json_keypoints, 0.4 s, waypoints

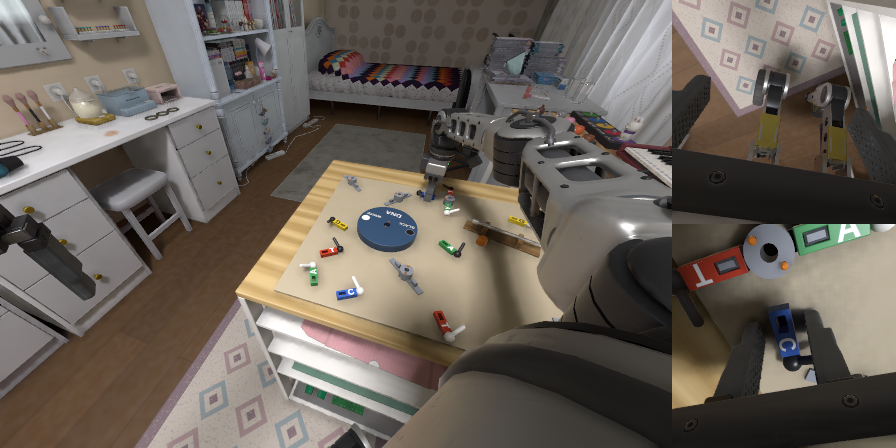R 457 -625 22, 0 0 -100, -47 88 0, 33. L 378 142 228, 0 0 -100, 0 -100 0, 110. Base. Head -34 41. Camera 109 -48 442, 62 -43 -66, -57 -82 0
{"right": {"points": [457.3, -625.4, 142.3, 470.0, -648.7, 22.3, 444.9, -601.8, 22.3]}, "left": {"points": [377.6, 141.9, 348.4, 377.7, 76.8, 228.5, 377.6, 206.8, 228.4]}, "base": [0.0, 0.0, 0.000], "head": [-0.602, 0.721]}

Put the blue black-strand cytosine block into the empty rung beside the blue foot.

{"right": {"points": [457.3, -625.2, 143.9, 464.6, -638.5, 23.9, 450.4, -611.8, 23.9]}, "left": {"points": [377.7, 141.7, 348.7, 377.8, 76.6, 228.8, 377.7, 206.6, 228.7]}, "base": [-0.3, 0.0, 0.000], "head": [-0.600, 0.722]}
